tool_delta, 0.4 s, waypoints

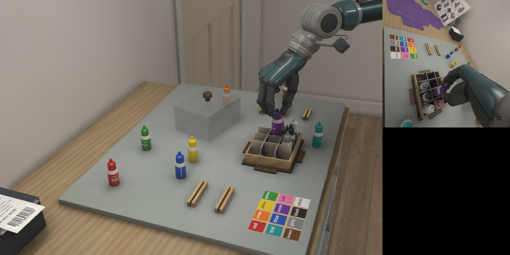R 180 477 925, -2 100 -2, -93 -2 -38, 11, tips 15 34 124, 24 60 125, 6 60 125, -10 42 57, -21 41 52. Base. Camera 596, -2 48 87, 100 5 0

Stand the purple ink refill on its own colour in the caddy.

R499498530500500500489t500507498i499497499m500496498r500499501l500499501 B500500500
